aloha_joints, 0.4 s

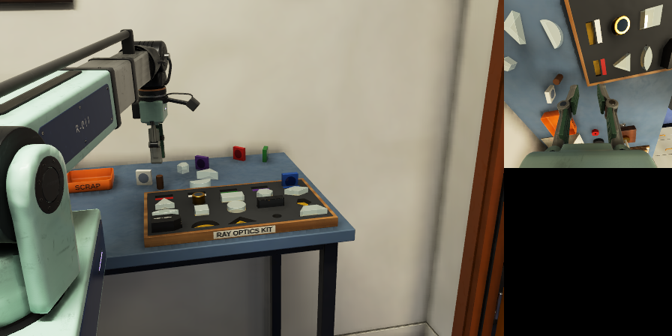R joints -73 94 102 102 0 -94 -96, 247 631 119, 0 -1 -100, -20 -98 0, 32. Torso joints 628. Base. Camera 235 -493 462, 20 92 -33, 98 -21 -2
[-1.271, 1.643, 0.102, 0.102, -0.006, -1.648, -1.675, 0.33, 0.628, 0.000, 0.000, 0.000]

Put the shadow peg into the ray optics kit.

[-1.304, 1.579, 0.140, 0.139, -0.004, -1.580, -1.568, 0.33, 0.628, 0.000, 0.000, 0.000]
